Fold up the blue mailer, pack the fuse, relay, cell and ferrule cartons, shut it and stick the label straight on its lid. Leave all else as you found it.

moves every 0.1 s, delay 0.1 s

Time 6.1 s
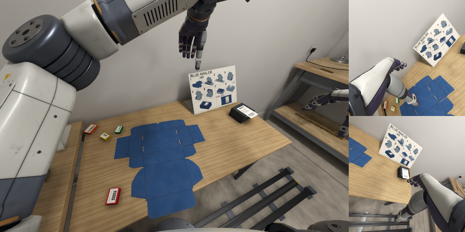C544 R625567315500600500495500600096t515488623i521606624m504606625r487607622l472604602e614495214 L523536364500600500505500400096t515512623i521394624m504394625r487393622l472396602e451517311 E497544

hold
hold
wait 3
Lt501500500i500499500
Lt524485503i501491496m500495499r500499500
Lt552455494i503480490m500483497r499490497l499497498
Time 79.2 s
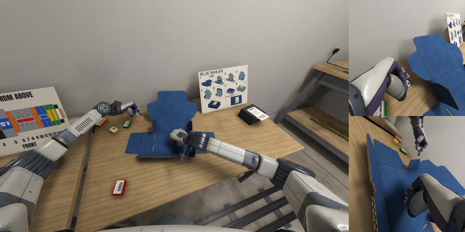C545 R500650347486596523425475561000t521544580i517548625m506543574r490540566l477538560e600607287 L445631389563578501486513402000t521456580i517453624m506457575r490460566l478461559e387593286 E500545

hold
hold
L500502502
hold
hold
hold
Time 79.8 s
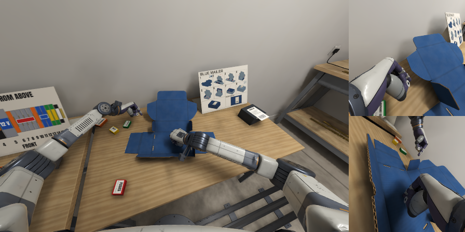C545 R500650347486596523425475561000t521544580i517548625m506543574r490540566l477538560e600607287 L445631389563578502486513402000t521456580i517453624m506457575r490460566l478461559e387593286 E500545

L499508520497492494500
L501514538494486489500e525506522
L510516538493488488500
L519512526493494490500
L523505511493500491500
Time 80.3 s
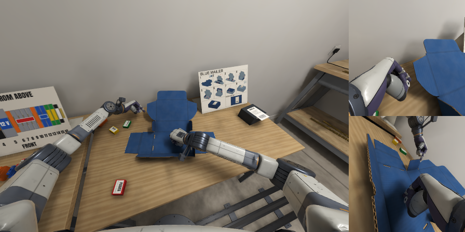C545 R500649347486596523425475561000t521544580i517548625m506543574r490540566l477538560e600607287 L448635400572569505501506400000t521456580i517453624m506457575r490460566l478461559e395594293 E500545

L522496498492504490500
L514483484491509488500
L506472471491513485500
L501468463493514485500
Ri499505501 L501471460496513488500
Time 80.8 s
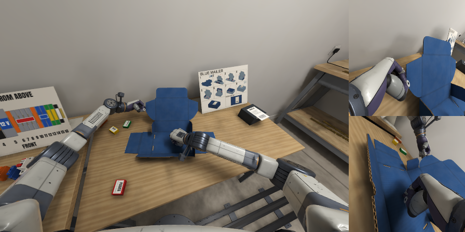C545 R500650347486596523425475561000t521544580i517548625m506543574r490540566l477538560e600607287 L457626393584552486488493401000t521456580i517452624m506457575r490460566l478461559e400596296 E500545

L502479462497511491500
L501487469498508494500e484500484
Ri499507502 L499497492499503498500
L498505514501497502500
Ri499508502 L497511525501494504500
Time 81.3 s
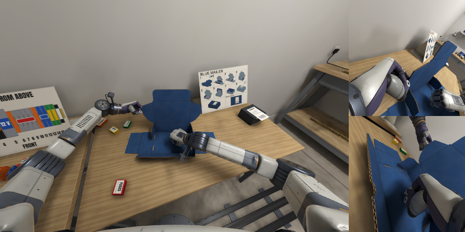C545 R500650347486596523425475561000t521544580i517548624m506543574r490540566l477538560e600607287 L457619380587542474475491404000t521456580i517452625m506457575r490460566l478461559e392596289 E500545

Ri499507502 L496513525501493505500
L495513522502494507500
L496512519503495508500
L496512516505497509500
L496512514506498509500
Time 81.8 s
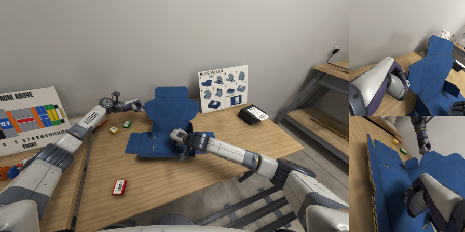C545 R500650347486596523425475561000t521544580i517548625m506543574r490540566l477538560e600607287 L455625391584553484486493401000t521456580i517452624m506457575r490460566l478461559e397595294 E500545

L495512512506498509500
L492511511506499509500
Ri499506502 L483507507508501511500
L475503500511504513500
L473498476515508515500e467495474
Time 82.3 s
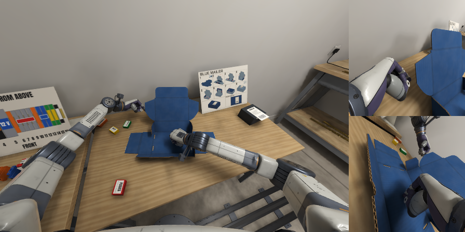C545 R500650347486596523425475561000t521544580i517548625m506543574r490540566l477538560e600607287 L450630396572568493486504401000t521456580i517452624m506457575r490460566l478461559e398594296 E500545

Ri499505501 L478497450517512516500e452495455
Ri499506502 L485499435517514514500e450494444
Ri499507502 L492503432515513512500
Ri499508502 L498508433513512510500
Ri499507502 L501511432511511509500
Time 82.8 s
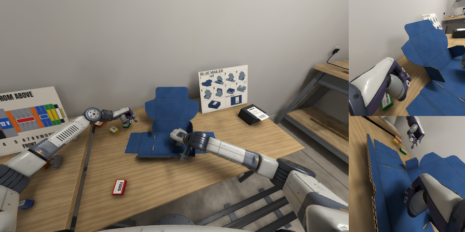C545 R500650347486596523425475561000t521544580i517549625m506543574r490540566l477538560e600607287 L441629373554584502465524409000t521456580i517452624m506457575r490460566l478461559e378591274 E500545

Ri499508502 L504512432509510507500
Ri499504501 L505511432508509506500
Ri499508502 L506512432507509504500
Ri499509503 L507511438506508503500
Ri499503501 L505507461
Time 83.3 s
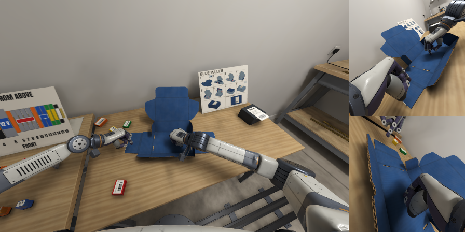C545 R500650347486596523425475561000t521544580i517549624m506543574r490540566l477538560e600607287 L442635337543590509447533422000t521456580i517452624m506457575r490460566l478461559e364578249 E500545

L502503486
Ri500502500
Ri500501500
Ri500501500
Ri500499500
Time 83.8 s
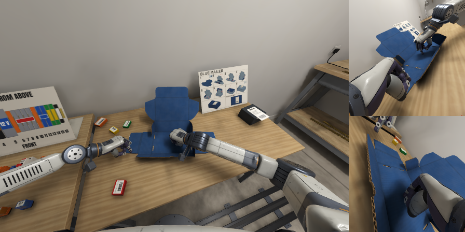C545 R500650347486596523425475561000t521544580i517549624m506543574r490540566l477538560e600607287 L444637326542590510444534425000t521456580i517452624m506457575r490460566l478461559e362573244 E500545

Ri500498500
Ri501497499
Ri501496499 L500500501
Ri500499500
Ri500498499
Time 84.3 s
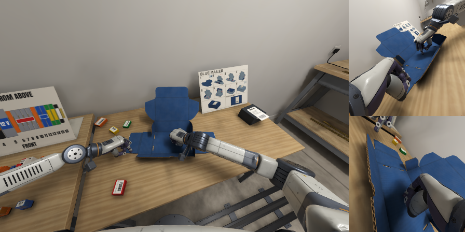C545 R500649347486596523425474561000t521544580i517547624m506543574r490540566l477538560e600607287 L444636326542590510444534425000t521456580i517452624m506457575r490460566l478461559e362573244 E500545

Ri501495498
hold
Ri501495498 L502505493499502499500
Ri501494498 L507512479497505496500
Ri501494497 L517520475496507495500e503512497
Ri501492497 L527523484498506497500e507522506
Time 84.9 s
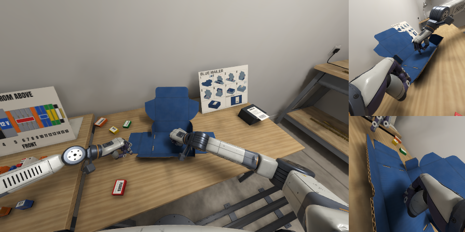C545 R500649347486596523425474561000t521544580i517547624m506543574r490540566l477538560e600607287 L445638322544589507442534426000t521456580i517452624m506457575r490460566l478461559e362573243 E500545

Ri502492496 L527512505500504498500e510527513
Ri502491496 L516492529502502498500e509522517
Ri502491496 L508480540502500498500
Ri501489495 L509482536501500499500
Ri500491496 L515487525500501500500
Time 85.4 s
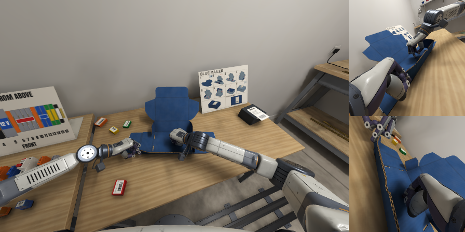C545 R500649347486596523425474561000t521544580i519545623m506543574r490540566l477538560e600607287 L455640327549587504439537430000t521456580i517454624m506457575r490460566l478461559e366584249 E500545

Ri500491496 L519490516500503500500
Ri501493496 L524491507500504500500
Ri501494497 L527494499500505500500i500498501
Ri501496498 L529496493500505500500
Ri500497498 L529500488500505500500i499497501
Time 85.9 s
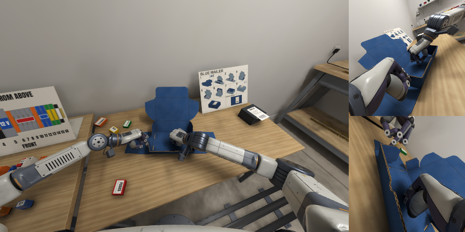C545 R500650347486596523425475561000t521543581i519542623m506543574r490540566l477538560e600607287 L465635334549587501435537434000t521456580i518454624m506457575r490460566l478461559e371590259 E500545

Ri499495497 L528505484500504500500i499497501
Ri499497498 L525511483500504500500i499497501
Ri500496498 L522516485499505500500
L517519487498505502500
L512516491498504503500
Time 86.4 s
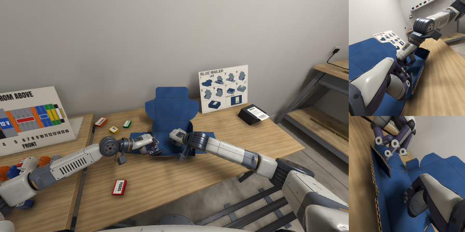C545 R499650347486596523425474561000t521544580i518542622m506543574r490540566l477538560e600607287 L479638326549587497430537439000t521456580i517451625m506457575r490460566l478461559e375595263 E500545

hold
Ri501496498
L500501500
Ri501495498 Li500501500
R504507500 L499499502
R503502499 L491489510501499501500
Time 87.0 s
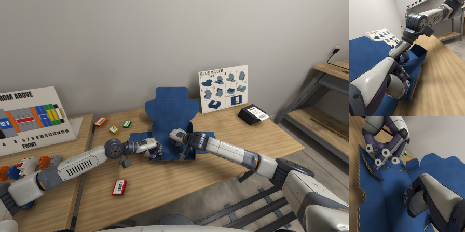C545 R499649347486596523425474561000t521544580i519542622m506543574r490540566l477538560e600607287 L481642324547588494427534441000t521456580i517451625m506457575r490460566l478461559e377598263 E500545

R503493500 L481479519503499502500
R505475500i500497498 L471478523503499504500i500501500
R509458501i499501501 L464485523501498506500
R522454500499497503500i499505502 L462491521501498506500
R538457501497494505500i499506503 L462494519502499505500e491483497
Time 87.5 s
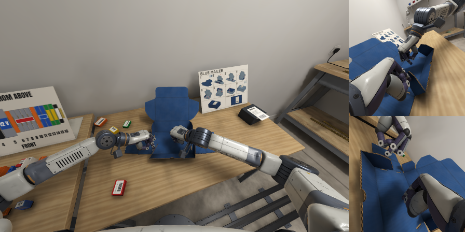C545 R501640346487597522425476561000t521544580i519539621m506543574r490540566l477538560e603603288 L470634332542591497426532440000t521456580i517452625m506457575r490460566l478461559e373591263 E500545

R549466502496493507500 L462496518504500503500
R554474503496492507500i499504502 L461498516506502502500
R558486503496492506500i499503501 L460499514508503501500
R560495505498492506500 L460500513509503500500
R562504506500493505500 L460504512509503499500
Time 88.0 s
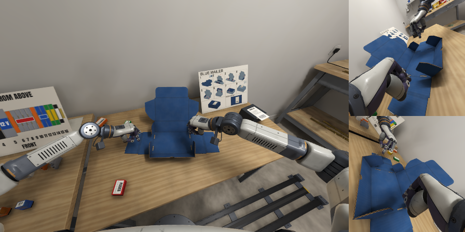C545 R525625347475596514420471553000t521544580i517546624m506543574r490540566l477538560e624583280 L450632341537593505424533444000t521456580i517453624m506457575r490460566l478461559e369585259 E500545

R562509507502494505500 L461509511510504498500
R559515506504495505500 L464515509512505496500
R556521505505495506500 L467522507513505495500
R550531502507495508500 L475526505510503495500
R543538501509496511500 L484527503507502495500e510519498
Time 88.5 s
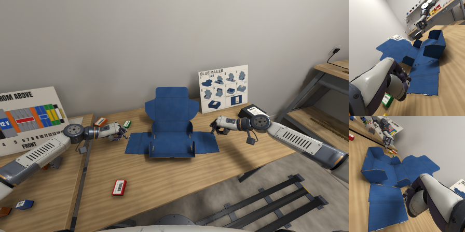C545 R556630350464592516419461543000t521544580i517547624m506543574r490540566l477538560e633580265 L431637347543588519423547457000t521456580i517453624m506457575r490460566l478461559e370590253 E500545

R529541500508497510500 L492524501504501496500e509516500
R516538500505499507500 L496522500502500498500
R506532500 L499519500
R501524500501500501500 L500515500500500500500
R499513500 L500509500
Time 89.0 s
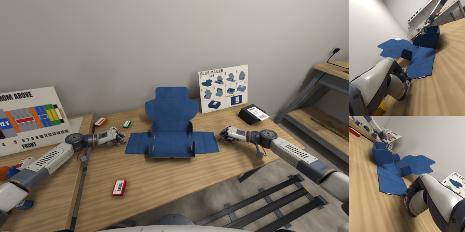C545 R569649350451584523424446536000t521544580i517547624m506543574r490540566l477538560e628594260 L426649348549584525425555462000t521456580i517453624m506457575r490460566l478461559e374598253 E500545

hold
hold
hold
R497503501 L504503501
R494503501i500499500 L507503501
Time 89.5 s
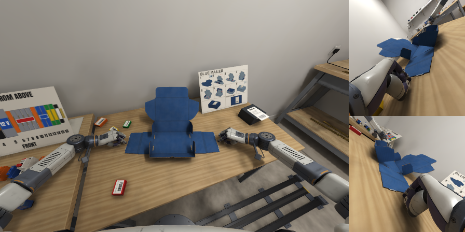C545 R569651351451584524424445535000t521544580i517548625m506543574r490540566l477538560e627596260 L426651348549584525425555462000t521456580i517452625m506457575r490460566l478461559e375600253 E500545

R492504501 L509503501
R491503500 L508503501
R493500500 L506500500i500498501
R494496500 L506496500
R493490500 L507489499i499496501
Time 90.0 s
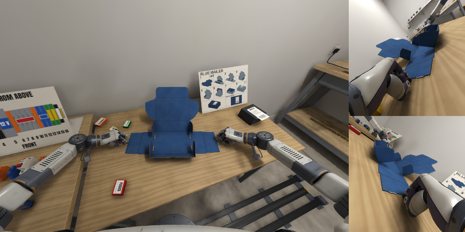C545 R567651351451584524424445535000t521544580i518545623m506543574r490540566l477538560e627596260 L429650348548584525425554462000t521456580i518456623m506457575r490460566l478461559e375600253 E500545

R492483499 L508483499
R490479498 L509480499i498491503
R487480499i499507503 L512480500i498489504
R485482500499499500500 L514482500499500500500i498487505e495490503
R483484499499499499500 L516484500499500501500i497485506e495489504
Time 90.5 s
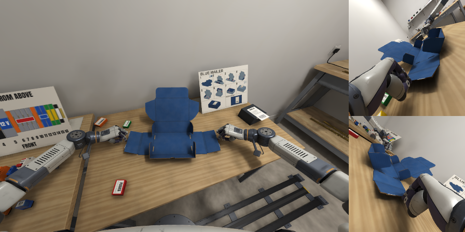C545 R565643351451584524424446536000t521544580i519539621m506543574r490540566l477538560e629592260 L431643348548584525425554462000t521456580i519461620m506457575r490460566l478461559e373596253 E500545

R481486499498500498500i498511504 L519487500498500502500i497484506e496490505
R478489499498500497500i498512505 L521489500498500503500i497483506
R477493499497499494500i497515505 L523493500497501505500
R480493502496500492500i498512503 L521495502496500507500i499494502
R483493501495500491500i499506502 L517494502495500509500i500501500
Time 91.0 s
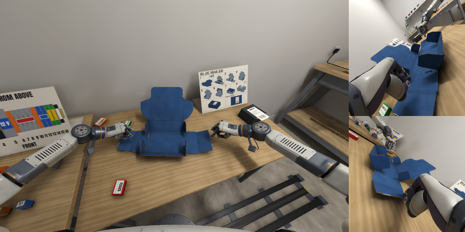C545 R555636350458588520420453537000t521544580i517549625m506543574r490540566l477538560e630588263 L441636348542588521421547460000t521456580i517449625m506457575r490460566l478461559e371591256 E500545

R483496499495500490500i500500501 L516496500494500510500i501503499
R483498500495500489500i501497499e498486519 L516498501495500511500i501504499
R483500501495500488500e496487521 L517500501495500511500
R484501501494500487500i500499500e493489523 L516501502493500513500
R484501501493500485500 L515501501492500515500
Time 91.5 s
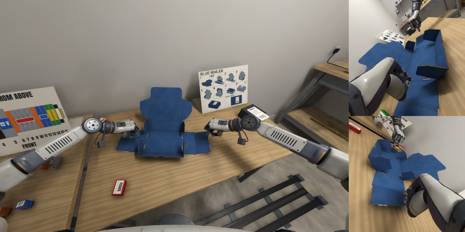C545 R547635350476596512412473540000t521544580i518546624m506543574r490540566l477538560e629581272 L448635348524596512414527457000t521456580i517452625m506457575r490460566l478461559e371587265 E500545

R486501501493501485500 L514501502493500515500
R487503501494501488500 L513503501494500512500
R489505500498500495500 L511505501498499505500
R490507500502500503500 L510507500502499497500
R492508498504500509500 L509508499504500491500
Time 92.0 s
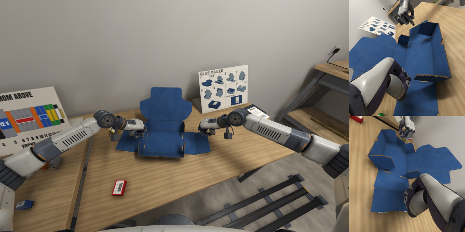C545 R541637350493600504409492542000t521544580i517548625m506543574r490540566l477538560e624579283 L454637348507600504411508454000t521456580i517452625m506457575r490460566l478461559e376586275 E500545

R493510498505500511500 L507510498505501489500
R495512499505500510500 L505513499505500491500
R495513500503500507500 L505513500504499494500
R496509500 L504508500
R499502500 L500502500
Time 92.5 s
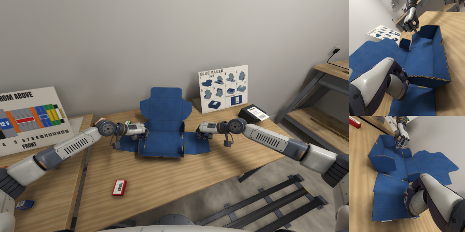C545 R538642350479597510412477541000t521544580i517548625m506543574r490540566l477538560e624585279 L458642349520597511413523456000t521456580i517452625m506457575r490460566l478461559e377591271 E500545

R507493500501500501500 L493493500500501498500
R515487500501500502500 L486488499501501497500
R523487500502500504500 L477488499502500496500
R529491500502500505500 L471491499503500495500e487488484
R530494500 L469493499501500497500e488488486
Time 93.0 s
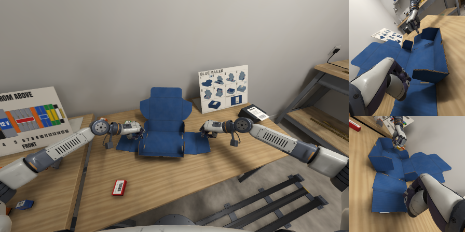C545 R544639350474596512413471540000t521544580i517548625m506543574r490540566l477538560e627583275 L452638348526596513415529457000t521456580i517452625m506457575r490460566l478461559e374589267 E500545

R529495501500500500500 L471494500500500501500
R527493501499500497500 L473492500499500503500
R526488501498500495500e507486495 L475489500498500504500
R523481501497500494500e507481498 L477481500497500505500
R519475501497500494500 L481474501497500506500
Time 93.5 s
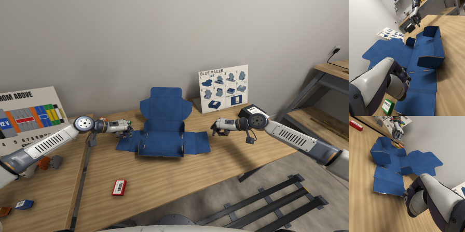C545 R557635351476596512413473540000t521544580i517548625m506543574r490540566l477538560e631579269 L438634348524596513414527456000t521456580i517452625m506457575r490460566l478461559e369583262 E500545

R513470501497500495500 L486470501497500506500
R509471500498500495500 L492471500497500505500
R504481500 L496481500
R501493500499500499500
hold
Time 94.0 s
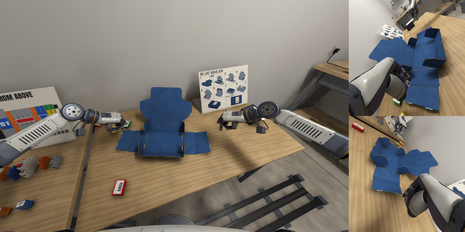C545 R564622351484598508411482541000t521544580i517548625m506543574r490540566l477538560e634572269 L432621348516598508412518455000t521456580i517452625m506457575r490460566l478461559e367576263 E500545

R500500501
hold
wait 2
R499499499 L500500499
hold
L500499499
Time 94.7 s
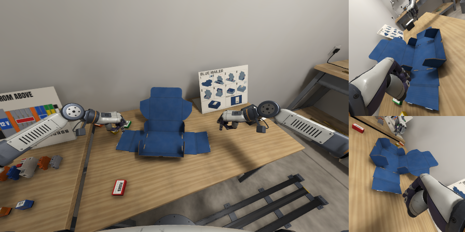C545 R564622351484598507411483541000t521544580i517548625m506543574r490540566l477538560e634572269 L432622348516598508412518456000t521456580i517452625m506457575r490460566l478461559e367576263 E500545

hold
hold
hold
R504512499503500506500 L486511503502500495500
R508525499506500513500 L472522506505500489500
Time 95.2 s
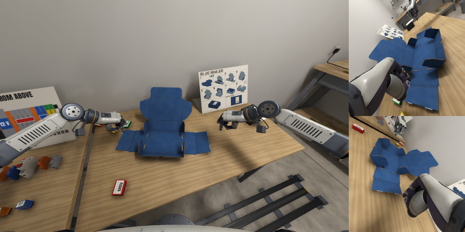C545 R564622351483598508411482541000t521544580i517548625m506543574r490540566l477538560e634572269 L432622348516598508412518456000t521456580i517452625m506457575r490460566l478461559e367576262 E500545

R511532499507500516500 L464527507507500486500
R511532500508500516500 L463527508508500486500
R508532500508500515500 L466528508507500487500
R506532500508500515500 L471531507507500488500
R502531500507500515500 L482534504506500489500e513527504
